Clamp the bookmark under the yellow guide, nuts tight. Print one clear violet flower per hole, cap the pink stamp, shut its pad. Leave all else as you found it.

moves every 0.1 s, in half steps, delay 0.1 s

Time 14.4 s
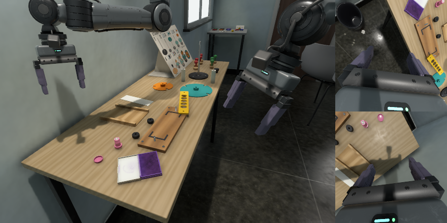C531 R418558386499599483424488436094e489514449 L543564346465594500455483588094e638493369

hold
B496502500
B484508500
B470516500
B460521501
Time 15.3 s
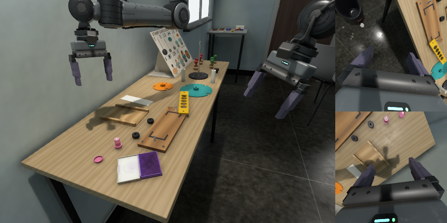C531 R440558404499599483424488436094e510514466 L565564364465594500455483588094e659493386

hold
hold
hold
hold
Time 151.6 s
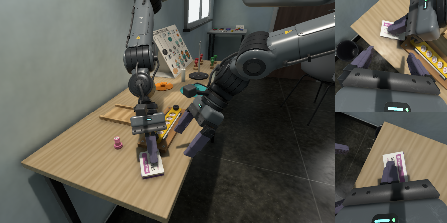C531 R487598347513581443402500478000e482497448 L507587354444582488479500598094e605500322

R504514508
R501504506
R500488503
R499466502500500500500
R493446510
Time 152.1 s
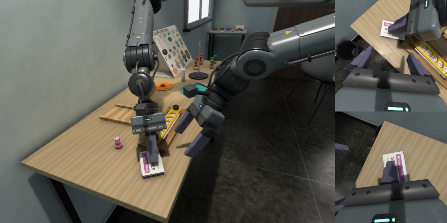C531 R488598348513582445402501478000e482496448 L508588355444582488479500598094e605500322

R490440527500500500540
R489442544500500500540
R489448551500500500540
R493462541500500500540
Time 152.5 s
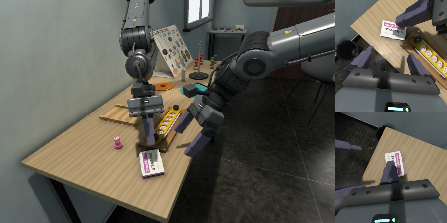C531 R485584355512582444402500478003e475486460 L508587354444582488479500598094e605500322

R494476525500500500540
R499490509500500500540
R500498503500500500540
R502502501500500500540
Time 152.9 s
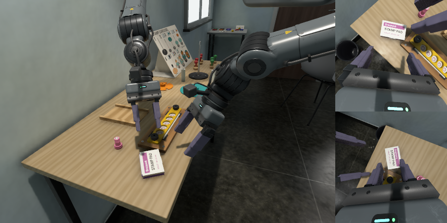C531 R484579360512582444402500479054e474484464 L508588355444582488479500598094e605500322

R500500500
hold
hold
hold
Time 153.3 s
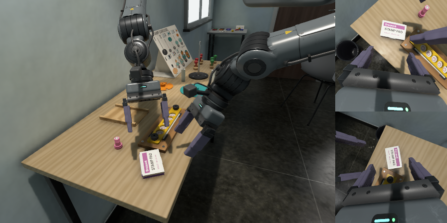C531 R484579360512582444402500479094e474484464 L508588354444582488478500598094e605500322

hold
hold
hold
hold
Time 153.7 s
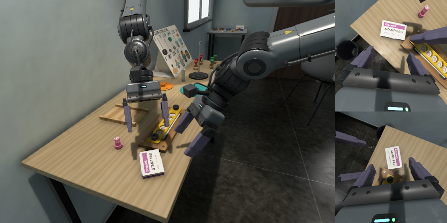C531 R484579360512582444402500479094e474484464 L508588354444582488479500598094e605500322

hold
hold
hold
hold
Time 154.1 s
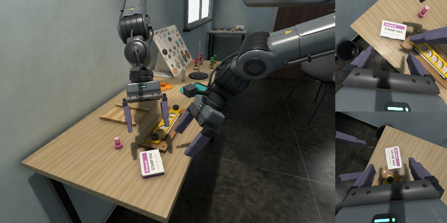C531 R484579360512582444402500479094e474484464 L508588354444582488479500598094e605500322

done
